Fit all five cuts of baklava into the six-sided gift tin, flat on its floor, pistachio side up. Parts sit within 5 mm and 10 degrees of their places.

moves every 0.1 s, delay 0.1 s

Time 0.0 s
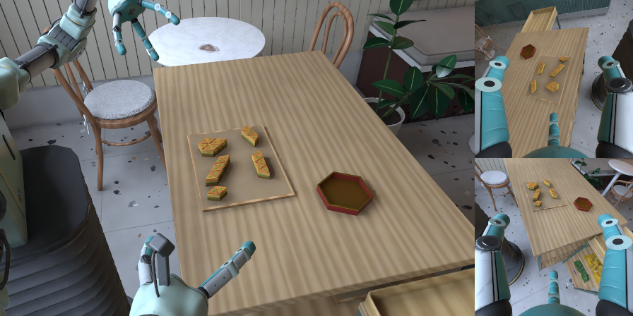C541 R485622324523551583586530458142t500418647i571541647m429541647e435649256 L446603472554558439432488427142t500582647i571459647m429459647e373624519

R499499500 L499499500
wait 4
R498498500
hold
hold
L498499500
hold
B500499503
B501496513
B503491526
B505487539
B506483550
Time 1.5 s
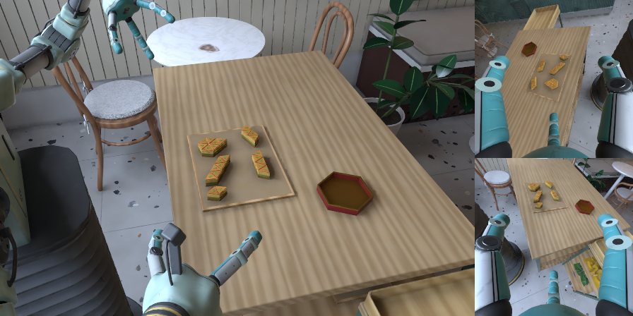C541 R487621327520551584587529461142t500418647i571541647m429541647e441649257 L443603474557558441435488425142t500582647i571459647m429459647e369624518

B507480560
B508478568
B509476574
B509475578
B509474579
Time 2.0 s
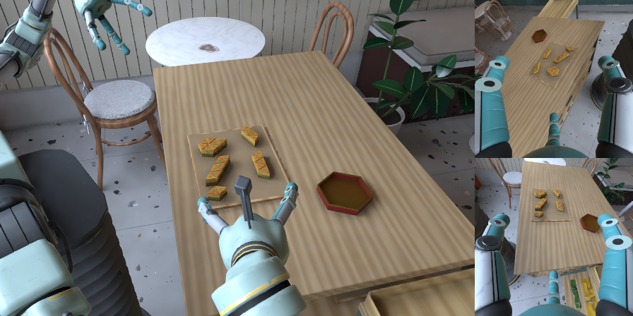C541 R506622351499551586594529484142t500418647i571541647m429541647e474649270 L426603482569558457456488411142t500582647i571459647m429459647e346624508

B509474579
B509475576
B509477570
B508480562
B506483553
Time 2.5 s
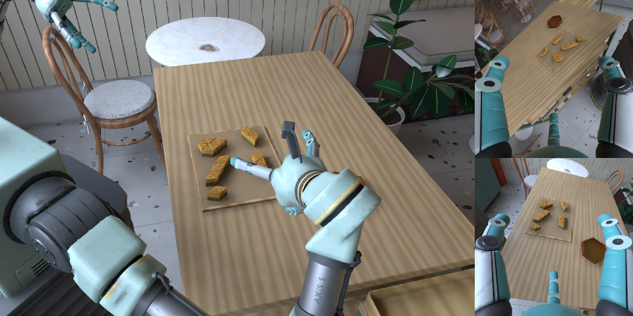C541 R518622381475551583595530510142t500418647i571541647m429541647e510649295 L406603486578558478481488403142t500582647i571459647m429459647e321624489

B505486543
B503490531
B502494517
hold
hold
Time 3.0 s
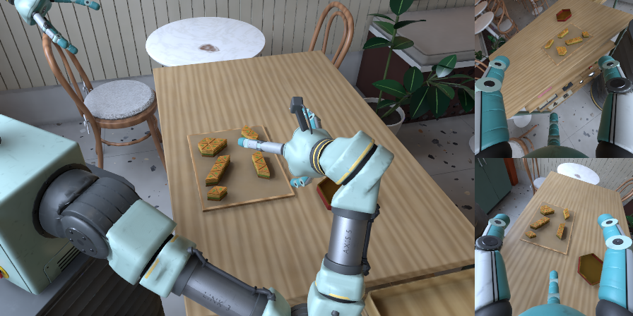C541 R521622395466551579593530522142t500418647i571541647m429541647e525649311 L397603486580558487493488401142t500582647i571459647m429459647e310624477

hold
hold
hold
Rt500503500i497499500m503499500
R498500500499500500500t500512500i490494500m510494500
R496501501497500499500i490494500m510494500
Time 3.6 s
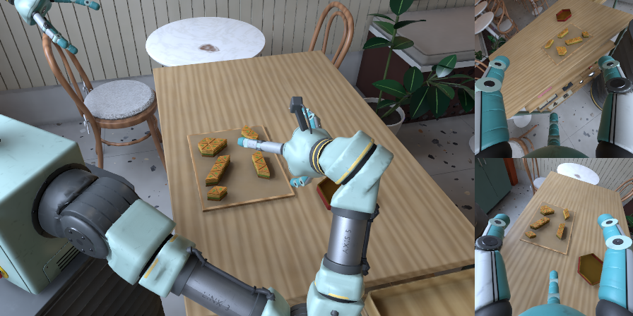C541 R521622395466551579593530521142t500419647i570540647m430540647e525649311 L397603486580558487493488401142t500582647i571459647m429459647e311624477

R495503502496501498500t500510499i491495499m509495499
R493505503494501497500t500507499i491495499m509495499
R491507504492502497500t500506500i490495500m510494500
R488509505489502496500t500505500i490494500m510494500
R487511507488502496500t500506500i489494500m511494500
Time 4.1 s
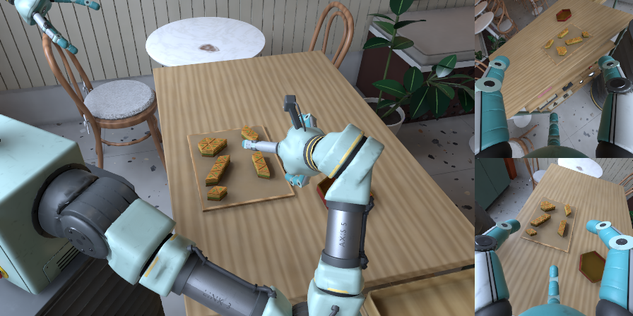C541 R519624396468557576594528518111t500435646i554531646m446531646e526646310 L397603486580558487493488401142t500582647i571459647m429459647e311624477

R485514508487502495500t500507500i490494500m510494500
R484515509487503495500t500508500i490494499m511494499
R483516510486503494500t500509500i490494495m510494495
R482517510486503494500t500509500i490494491m510494491
R482517510486503494500t500509500i488493487m512493487
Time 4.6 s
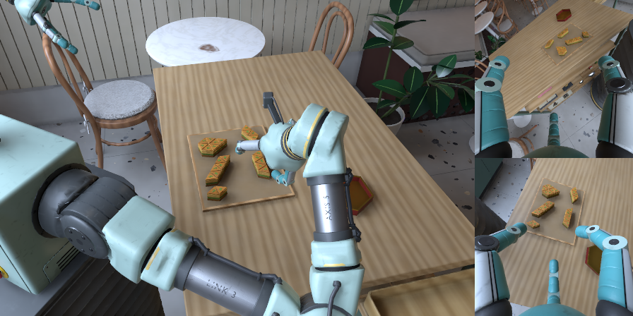C541 R513631400475572564597524509079t500446646i539522645m462522645e528635310 L397603486580558487493488401142t500582647i571459647m429459647e311624477

R482517509487503494500t500512496i489494491m510494491
R483517509487503494500t500512492i496498495m504498495
R483518509487504494500t500511489i497498499m503498499
R483518509487504494500t500512490i498498499
R482518509487504494500t500509497i495497498m505497498
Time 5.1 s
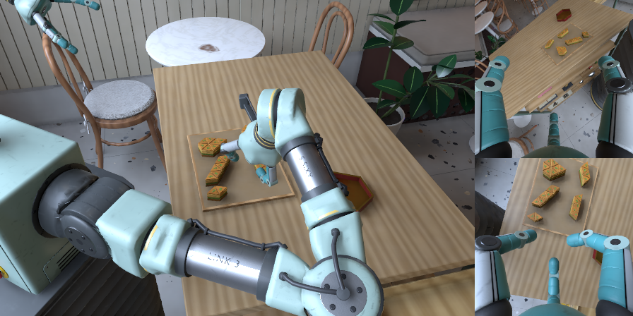C541 R506639404485586549599516501048t500463639i526515633m474515633e531611311 L397603486580558487493488401142t500582647i571459647m429459647e311624477

R482518510487503494500t500508500i486492492m514492492
R482518510487503494500t500496502i500500501m501500500
R483518511487503494500t500498497i503502502m497502502
R482518510488503494500t500500497
R482518510489503494500t500510494i495497497m505497497
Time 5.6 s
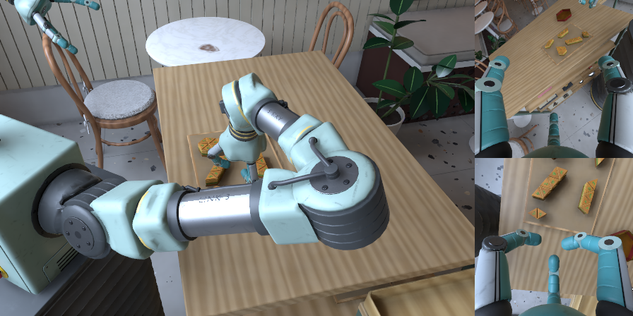C541 R500647408495594532600507493032t500470636i519511630m482511630e528581325 L397603486580558487493488401142t500582647i571459647m429459647e311624477

R482518510490503495500t500516492i485491490m515491490
R483518510491503496500t500500501i502501501m498501501
R484518509492502496500t500494503
R485519509495502497500
R485518508497501498500
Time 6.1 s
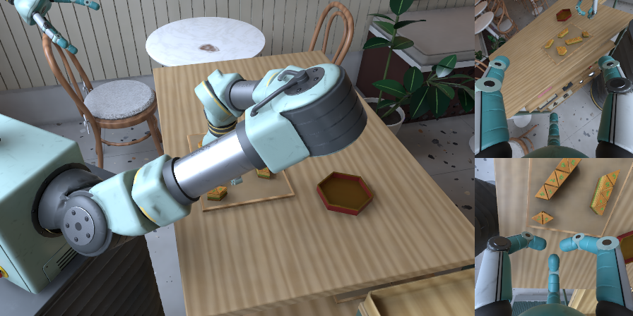C541 R493655412504599516599498488023t500479630i516509629m484509629e523568349 L397603487580558487493488401142t500582647i571459647m429459647e311624477

R487517506
R489515505
R491513503
R493511503500500500500
R496508501
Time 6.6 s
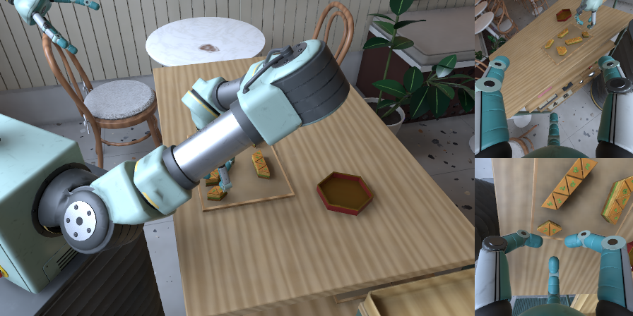C541 R487663415507599512599495487038t500473633i523513633m477513633e521568363 L397603487580558487493488401142t500582647i571459647m429459647e311624477

R498506501
hold
R500502499
R500500499
hold
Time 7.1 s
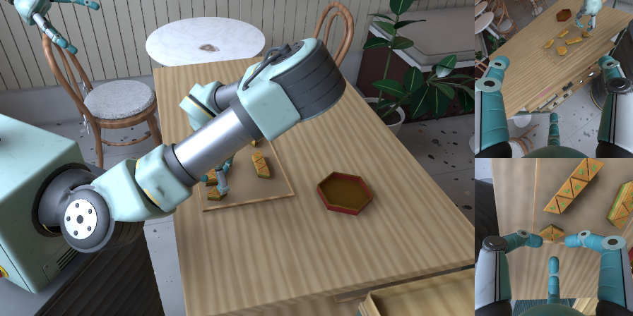C541 R486667416507599512599495487038t500473633i523513633m477513633e521569366 L397603487580558487493488401142t500582647i571459647m429459647e310624477

hold
hold
hold
R500498498
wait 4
R500500499499500501500
R499502500497500502500
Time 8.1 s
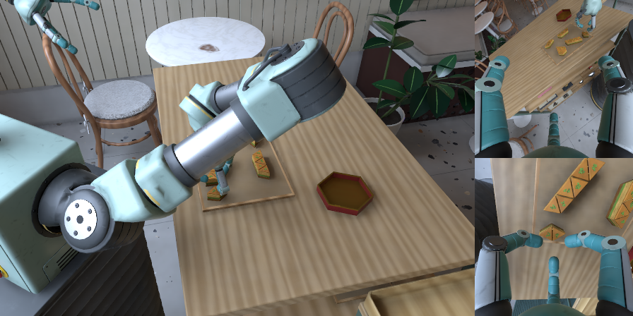C541 R486667416507599512599495487038t500473633i523513633m477513633e521569366 L397603487580558487493488401142t500582647i571459647m429459647e311624477

R499506501495500503500
R499510502494500504500
R500513503493500504500
R500513503493500504500
R500514501495500503500
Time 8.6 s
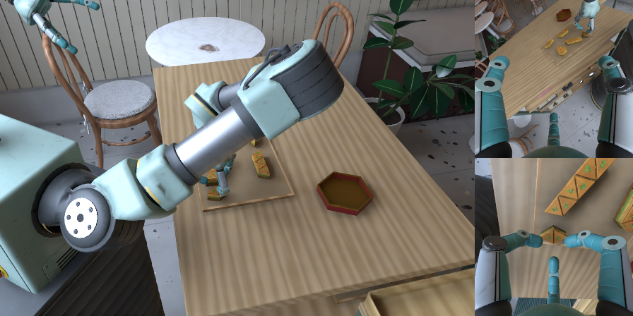C541 R486669417503600506599497487038t500473633i523513633m477513633e521571369 L397603487580558487493488401142t500582647i571459647m429459647e311624477

R500514500497500502500
R500514499
R500512499
R500509499
R500506499
